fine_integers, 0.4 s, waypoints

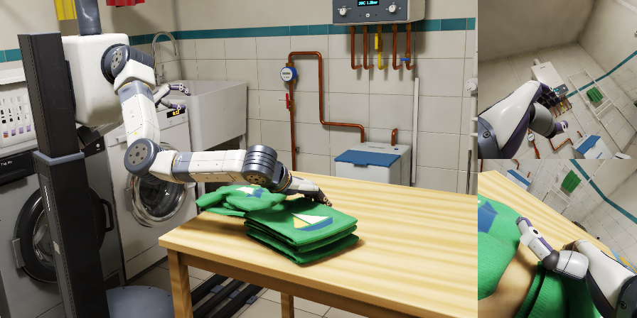R 219 -748 813, 19 0 -98, 98 0 19, 21, tips 116 39 44, 22 75 125, 4 74 125, -13 74 122, -29 103 103. L 457 141 982, 85 -34 -41, -38 15 -91, 40, tips 15 -19 124, 21 -75 125, 4 -74 125, -13 -75 121, -27 -77 109. Base. Camera -594 -1581 1314, 58 77 -28, 78 -62 -7
21897,-74774,81295,21162,21275,2080,2057,11587,3885,4366,2160,7495,12485,418,7388,12524,-1257,7440,12162,-2903,10288,10283,45729,14078,98169,-12462,18428,-11913,4005,1482,-1935,12444,2091,-7469,12543,405,-7410,12513,-1283,-7482,12134,-2732,-7663,10945,0,0,0

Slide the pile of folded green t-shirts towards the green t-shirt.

21615,-74672,81285,21036,21445,2069,2066,11588,3872,4368,2092,7451,12585,416,7368,12519,-1253,7420,12158,-2772,10475,10244,45729,14084,98167,-12463,18427,-11913,4063,1471,-1878,12402,2083,-7403,12524,410,-7460,12518,-1280,-7487,12130,-2785,-7622,10922,-8,-2,-1
